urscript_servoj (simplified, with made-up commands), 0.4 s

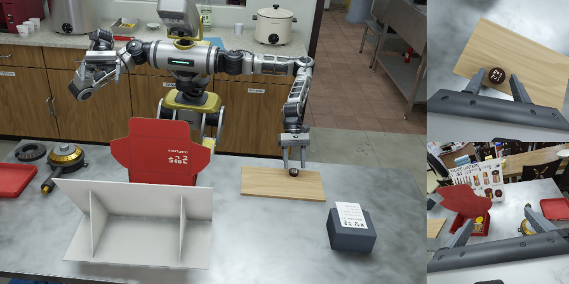R joints 54 40 -8 135 -125 104 31, 446 -210 1119, 84 27 -47, 31 -95 0, 110. L joints 81 97 -94 107 -113 48 37, 422 528 850, 53 17 -83, 30 -95 0, 54. Torso joints 334. Base. Camera 1671 441 1706, -83 -15 -53, -20 98 3
right: servoj([0.9409, 0.7010, -0.1353, 2.3621, -2.1730, 1.8090, 0.5424])
right: rq_move(0)
left: servoj([1.4095, 1.7005, -1.6421, 1.8658, -1.9744, 0.8367, 0.6477])
left: rq_move(130)
set_torso([0.334])
set_base([0.000, 0.000, 0.0000])

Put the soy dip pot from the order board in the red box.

left: servoj([1.3710, 1.6704, -1.6774, 1.8341, -2.0136, 0.7710, 0.6856])
left: rq_move(143)
set_base([0.000, 0.000, 0.0002])
